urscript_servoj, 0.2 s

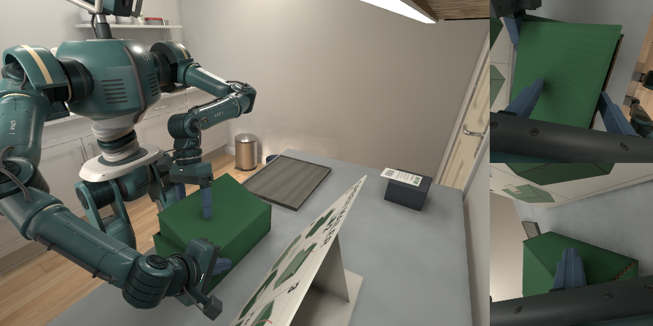R joints 61 31 -78 47 134 -66 -8, 573 -147 59, 2 82 -56, 0 -57 -83, 0. L joints 74 5 -88 91 61 -77 -6, 445 -102 126, 24 -21 -95, -97 1 -25, 80. Torso joints 486. Base. Camera 853 -456 517, -52 73 -45, 82 58 -1
servoj([1.0593, 0.5470, -1.3533, 0.8120, 2.3388, -1.1461, -0.1458]) # right
rq_move(255) # right
servoj([1.2947, 0.0947, -1.5446, 1.5802, 1.0657, -1.3431, -0.1019]) # left
rq_move(69) # left
set_torso([0.486])
set_base([0.000, 0.000, 0.0000])

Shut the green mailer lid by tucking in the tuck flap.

servoj([1.0583, 0.5484, -1.3532, 0.8155, 2.3386, -1.1436, -0.1451]) # right
servoj([1.2734, 0.0888, -1.5315, 1.5504, 1.1239, -1.3525, -0.1299]) # left
rq_move(23) # left
set_base([0.000, 0.000, -0.0001])
